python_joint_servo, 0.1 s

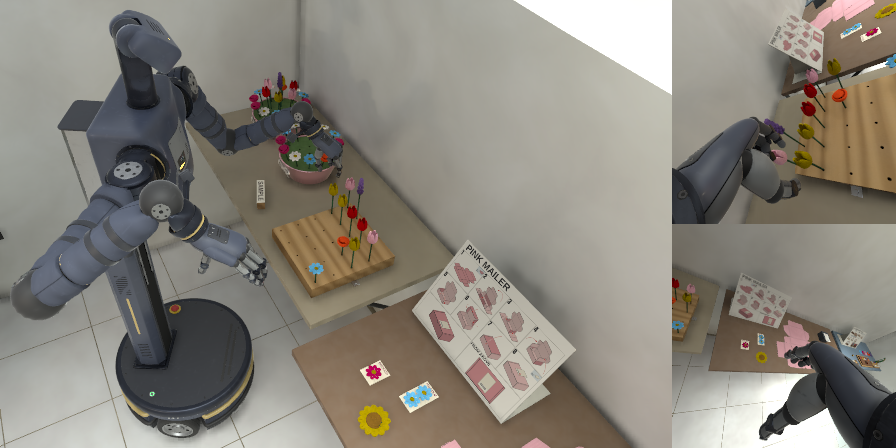R joints 93 107 -50 120 -79 91 -163, 329 -460 496, 0 0 -100, 100 0 0, 96, tips 15 -12 123, 21 106 124, 4 106 125, -13 107 122, -28 104 102. L joints 17 24 -2 112 36 -86 -13, 534 252 189, 7 1 -100, -89 44 -5, 33, tips 15 -13 124, 15 -80 125, 7 -43 74, -10 -40 66, -21 -39 60. Torso joints 819. Base. Camera 486 -1147 1321, 4 71 -70, 100 0 7
right.servo_j([1.617, 1.869, -0.881, 2.100, -1.372, 1.582, -2.852])
right.gripper.move(0.096)
right.move_thumb(0.015, -0.012, 0.123)
right.move_index(0.021, 0.106, 0.124)
right.move_middle(0.004, 0.106, 0.125)
right.move_ring(-0.013, 0.107, 0.122)
right.move_little(-0.028, 0.104, 0.102)
left.servo_j([0.294, 0.411, -0.029, 1.956, 0.626, -1.508, -0.220])
left.gripper.move(0.033)
left.move_thumb(0.015, -0.013, 0.124)
left.move_index(0.015, -0.080, 0.125)
left.move_middle(0.007, -0.043, 0.074)
left.move_ring(-0.010, -0.040, 0.066)
left.move_little(-0.021, -0.039, 0.060)
torso.move(0.819)
base.move(0.000, 0.000, 0.000)

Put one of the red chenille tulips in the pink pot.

right.servo_j([1.617, 1.868, -0.880, 2.099, -1.371, 1.583, -2.851])
left.servo_j([0.414, 0.324, -0.139, 1.855, 0.535, -1.520, -0.161])
left.move_middle(0.007, -0.044, 0.073)
